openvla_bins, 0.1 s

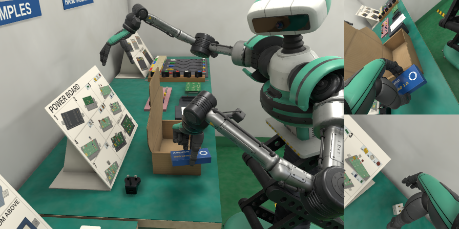R -226 -220 1256, 2 91 41, -99 8 -13, 96, tips 15 -12 123, 21 106 124, 4 106 125, -13 107 122, -28 104 102. L 53 118 857, -7 91 41, 11 42 -90, 43, tips 15 -19 124, 24 -78 125, 7 -77 125, -11 -43 56, -22 -42 51. Base. Camera 571, -3 -91 -42

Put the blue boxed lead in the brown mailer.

128 128 128 128 128 128 255 128 128 128 128 128 128 128 128 128 128 128 128 128 128 128 125 118 145 127 134 131 76 128 128 128 128 128 128 128 128 128 128 128 128 128 128 128 128 128 128
